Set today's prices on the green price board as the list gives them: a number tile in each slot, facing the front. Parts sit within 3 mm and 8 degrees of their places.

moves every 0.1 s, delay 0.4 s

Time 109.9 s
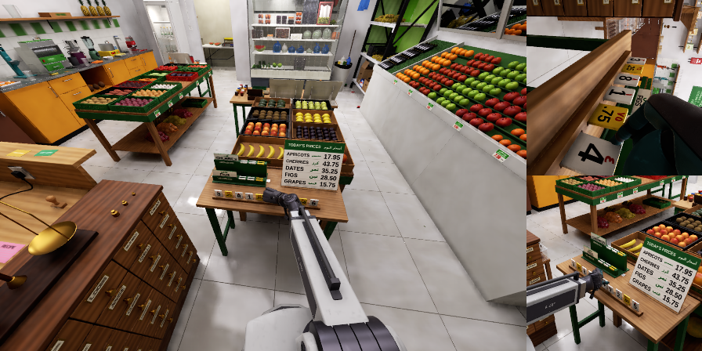C543 R512689417509562578401500512019t513519622i515573623m507533571r492528565l483531558e537648354

Rt502509498
Rt501505499i500495499r500500499l501500500
Rt499500500i500501500r500500499l501500500
R501501500t499500500r499500500l500500501
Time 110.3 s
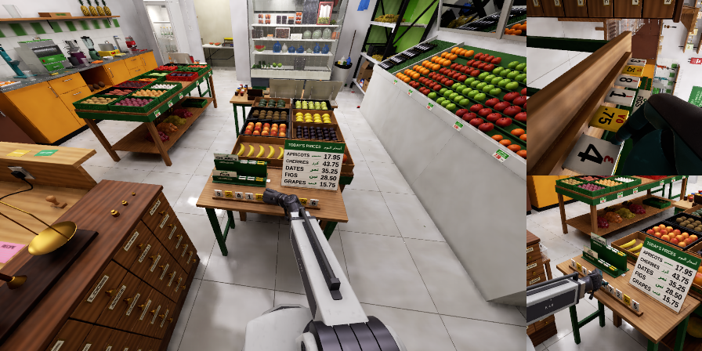C543 R512689416509562578401500512019t515518623i515573623m507533571r492528565l483531558e537648353

Rt499499500i500501500r499500500l500500501
Rt500499500r500500499
Rt500498500i500501500r500500499
Rt500495500i500505500m500500502r500500501l500500501
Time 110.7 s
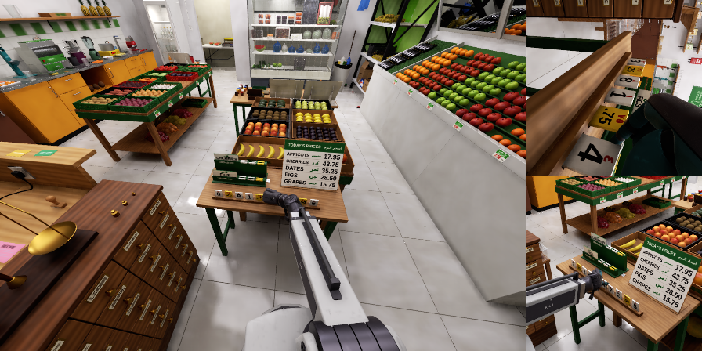C543 R512689416509562578401500512021t515517622i515574623m507533571r492528565l483531557e537648353

Ri500506500m500500506r500501506l500499505
Rt501498500i500504500m500501505l500499507
Rm499503511r500500505l500501506
Rt501501500i500499500r499501503l500501504
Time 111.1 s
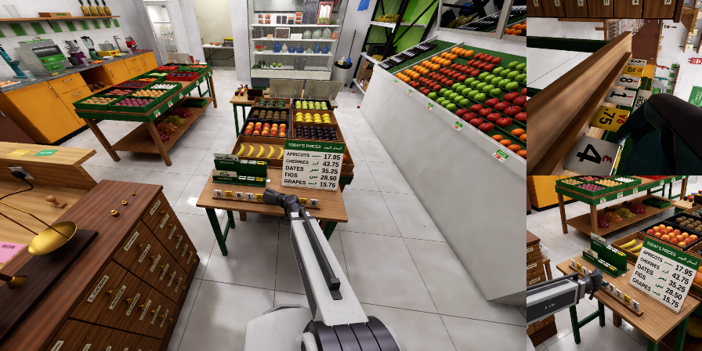C543 R512689416509562578401499512023t514516623i515575623m507533571r492528566l483531558e537648352

Rm500502505r499501503
Rm500501503r500501503l500501502
Rt500501500m500501503r500501503l500501502
Rt500502500r500501503l500501502
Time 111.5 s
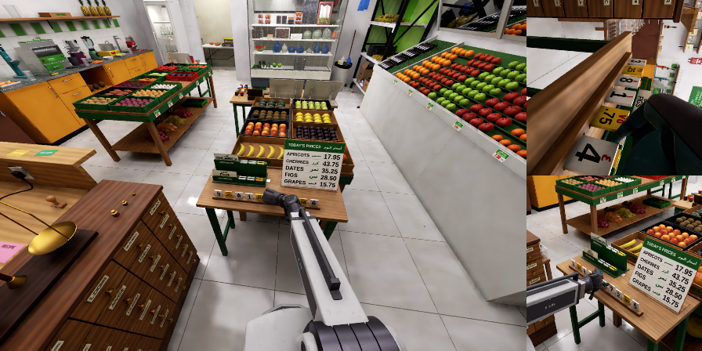C543 R512689416509562578401500512029t515513623i515580623m506534580r492529572l483531564e537648352

Rm500501502l500501504
hold
Rm500500501l500500503
hold
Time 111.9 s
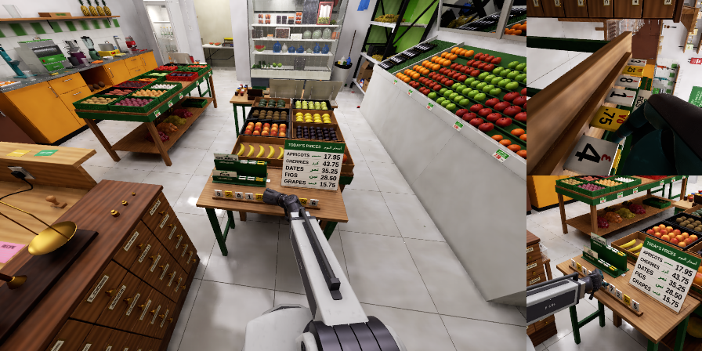C543 R512689416509562578401500512028t515514622i515579623m506536585r492530576l482532567e537648352

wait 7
R502500501
hold
hold
R501500500
hold
hold
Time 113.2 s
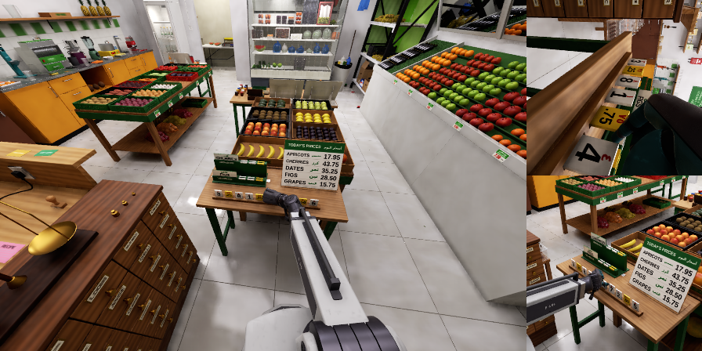C543 R512689416509562578401500512027t515515622i515579623m506536587r491531578l482532570e538648353

hold
R501494501
R501486501
R501478501
R501474501
R501478501
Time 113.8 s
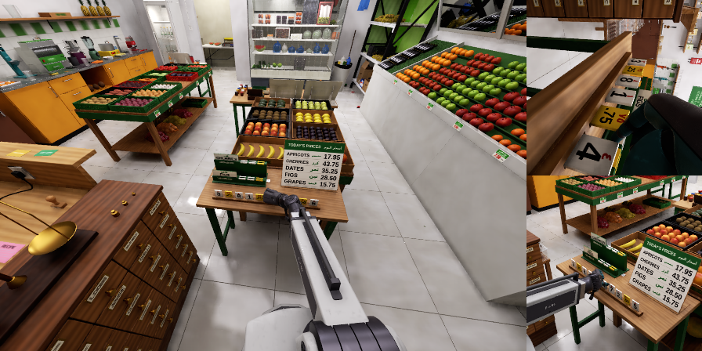C543 R513689416509562578401500512027t515515622i515579623m506536587r491531578l482532570e538648352

R501486501
R500494501
hold
hold
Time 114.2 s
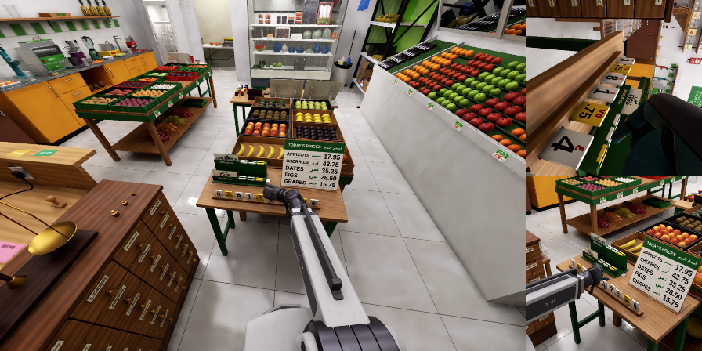C543 R513679416509562578401500512027t515515622i515579623m506536587r491531578l482532570e538641352

R501500500
hold
Rt500498500i500504500m500502504
Rt499490501i501512499m499513520
Rt499481500i504519497m498533532
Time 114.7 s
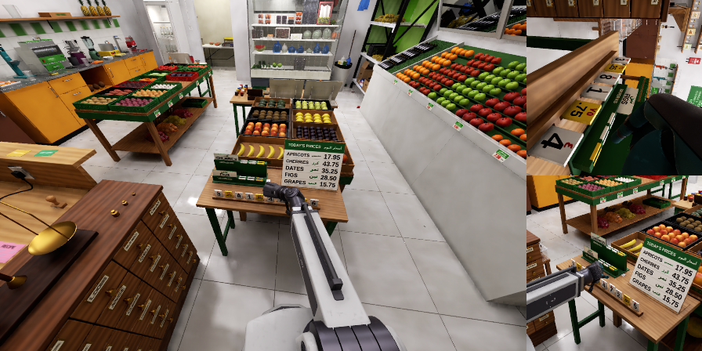C543 R513677416509562578401500512027t515515622i515579623m506536587r491531578l482532570e538638352

Rt500478499i508520496m498552530
Rt500483499m501556517
hold
Rm502519500
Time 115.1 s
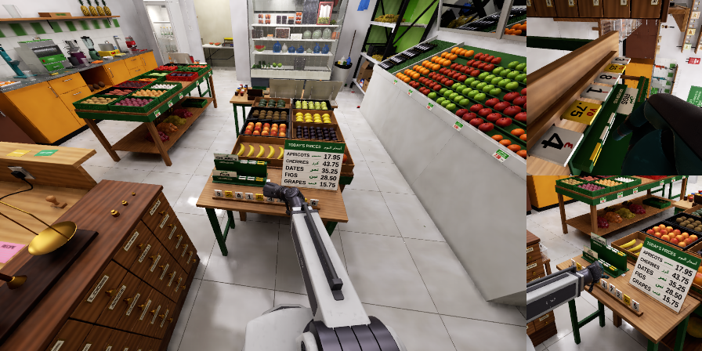C543 R513677416509562578401500512039t515510623i516586623m505543599r491531578l482532570e538638352

Rm501506499
Rt500502500i500499501m500499500
R501501501498502502500t500506500i500495502m500494500
R500501502496504505500t500509500i500492503m500491500
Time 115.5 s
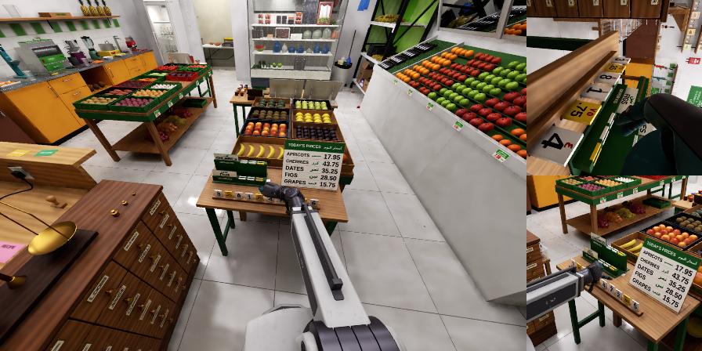C543 R513677416509562578401500512093t515490622i523603619m506602623r491531578l482532570e538638352

R500501503493506508500t500510500i500490503m500489500
R500500503490509510500t500510499i500490502m500489499
R501500502489510511500t500510500i500490502m500489500
R501500502489510511500t500511500i500489501m500489500
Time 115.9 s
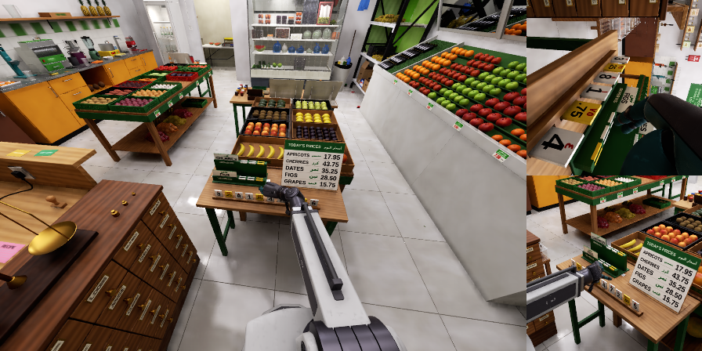C543 R513677416509564577401498514092t515493622i523600620m506601623r491531578l482532570e538638352

R501500502489510511500t500510500i500489500m500489500
R501500502489510511500i500491500m500489500
R501500502489510511500t500506500i500492500m500489500
R501500503490511511500t500505500i500491500m500489500
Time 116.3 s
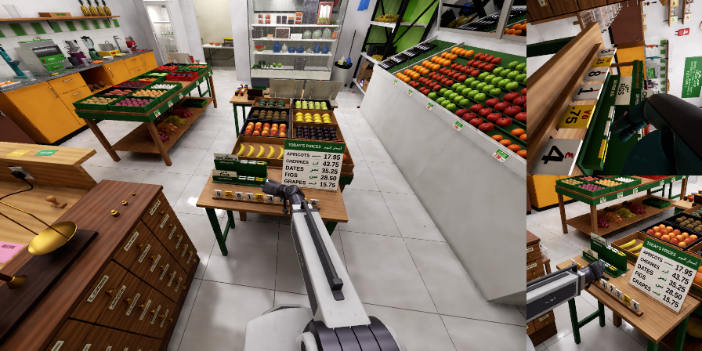C543 R513678416508575565405486528067t515506622i523588623m506587623r491531578l482532570e538637354

R501500503490511511500t500507500i500490500
R501500502490511511500t500508500i500492500m500495500
R501501502490511511500t500508500i500494500m500496500
R502501502490511511500t500508500
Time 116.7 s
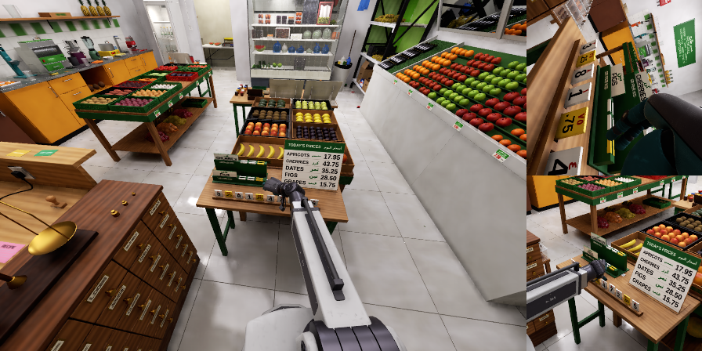C543 R513678416504585553412478543046t515514622i523577623m506575623r491531578l482532570e538636357

R502500502490511511500t500505500
R502500502490511511500t500505500
R501501502491512510500t500504498i500498499m500498499r500500499
R501501502491512510500t500502500i501500500m500501500
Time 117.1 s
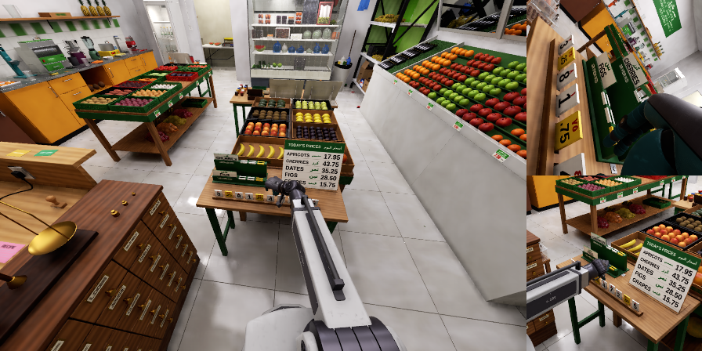C543 R512679417496593537428472563027t515524622i523566623m506566623r491531578l482532570e538635359

R502501502491512511500i500501500m500501500
R502501502491512511500
R501501502491512510500
R502501502491512510500
